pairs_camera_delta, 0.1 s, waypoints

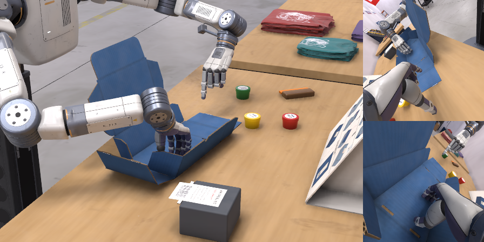R -36 100 1625, 1 92 40, 36 -38 85, 58, tips 16 10 125, 21 83 125, 4 84 125, -13 84 122, -28 85 109. L 99 -99 1911, 1 92 40, 51 -35 78, 72, tips 15 12 123, 16 -106 124, 6 -44 75, -10 -40 66, -21 -39 60. Base. Camera 1571, 0 -91 -41

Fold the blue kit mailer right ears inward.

R: position x=-2 y=+23 z=+8 rotation rx=+1.3 ry=-0.4 rz=+0.5 grip=-15 thumb thumb_x=-5 thumb_y=+5 thumb_z=+0 index index_x=+0 index_y=+0 index_z=+0 middle middle_x=+0 middle_y=-2 middle_z=+1 ring ring_x=+0 ring_y=+0 ring_z=+0 little little_x=+0 little_y=+0 little_z=+0 | L: position x=-42 y=+15 z=+34 rotation rx=+0.2 ry=+0.4 rz=+1.1 grip=-1 thumb thumb_x=+0 thumb_y=+0 thumb_z=+0 index index_x=+0 index_y=+0 index_z=+0 middle middle_x=+0 middle_y=+0 middle_z=+0 ring ring_x=+0 ring_y=+0 ring_z=+0 little little_x=+0 little_y=+0 little_z=+0 | base forward=+0 left=+0 turn_left=+0.0
